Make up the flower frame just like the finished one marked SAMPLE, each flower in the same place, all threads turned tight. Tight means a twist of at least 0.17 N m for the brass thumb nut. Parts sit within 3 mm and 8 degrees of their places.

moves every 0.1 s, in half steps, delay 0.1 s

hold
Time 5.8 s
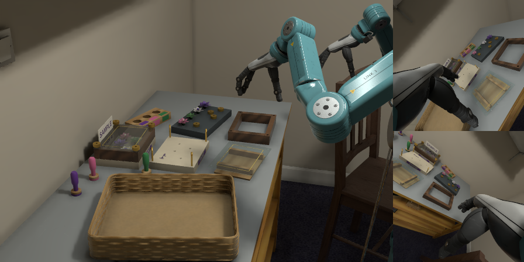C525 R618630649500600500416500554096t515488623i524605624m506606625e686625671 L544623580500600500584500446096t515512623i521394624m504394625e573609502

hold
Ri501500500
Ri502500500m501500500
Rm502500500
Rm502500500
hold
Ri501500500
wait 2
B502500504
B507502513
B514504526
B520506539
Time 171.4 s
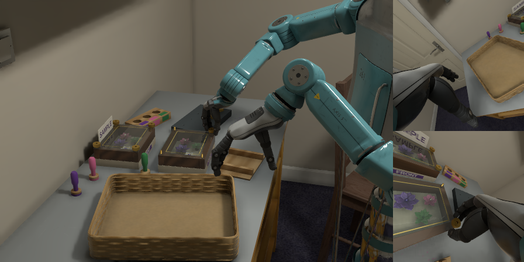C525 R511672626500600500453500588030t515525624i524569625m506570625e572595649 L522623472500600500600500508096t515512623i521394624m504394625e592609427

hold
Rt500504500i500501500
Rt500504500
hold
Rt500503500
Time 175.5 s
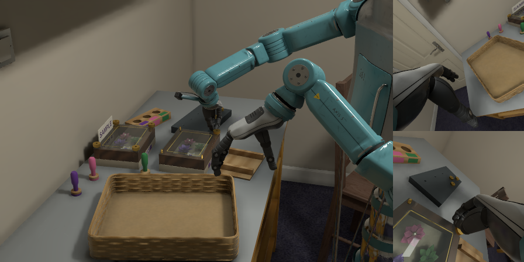C525 R511673627500600500545500589000t516549620i523560625m506561624e561602632 L523623472500600500600500508096t515512623i521394624m504394625e592609427

Rt500497501
hold
Rt501503500i500498499m500499499
Rt502514495i499492497m500494497
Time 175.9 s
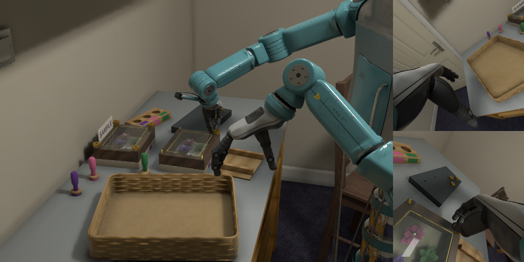C525 R511673627500600500545500589005t515542622i524562625m506562625e561602632 L522623472500600500600500508096t515512623i521394624m504394625e592609427

Rt503522491i498489496m499490496
Rt501513494i499493498m500493497
Rt500494501i500502500m500501500
Rt500478504i500508501m500508502
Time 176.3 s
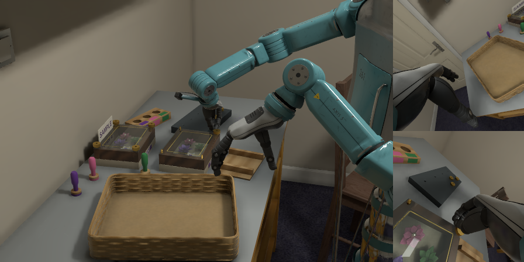C525 R511673628500600500545500589000t516552620i523558624m506559623e562602632 L522623472500600500600500507096t515512623i521394624m504394625e592609427

Rt499475504i500509501m500509502
Rt499480503m500508502
Rm500503501
Rt500497500
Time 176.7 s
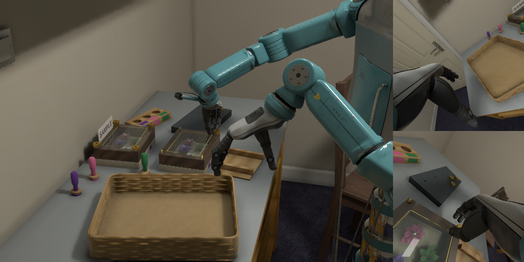C525 R511673627500600500545500589025t515527624i523567625m506568625e562602632 L522623472500600500600500507096t515512623i521394624m504394625e592609427

hold
R500490500t500496500i500505500m500504499
R500476500500498500500m500504500
R500474500500490500500
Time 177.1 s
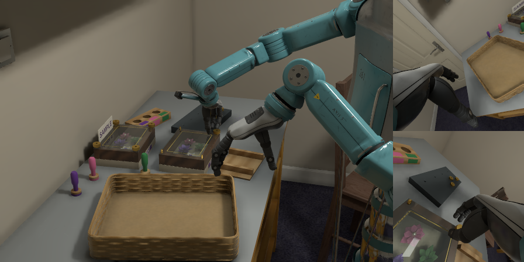C525 R511671627500600500545500589031t515524624i523570625m506570625e562601632 L522623472500600500600500507096t515512623i521394624m504394625e592609427

R500484500500480500500
R500492500500470500500
R500494500500466500500
R500494500500464500500
